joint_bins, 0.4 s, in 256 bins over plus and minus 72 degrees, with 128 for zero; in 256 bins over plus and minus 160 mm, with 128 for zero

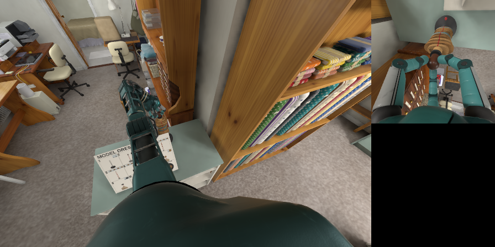R joints -2 63 37 -50 -113 -66, 654 -92 1105, 13 -24 -96, 54 83 -13, 24, tips 0 -20 152, 17 10 152, -18 10 152. Torso joints 794. Base. Head -24 52. Camera 98 -31 1682, 56 -25 -79, -41 -91 0

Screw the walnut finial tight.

129 106 175 125 142 81 51 128 123 129 133 131 129 123 131 129 128 128 128 128 128 128
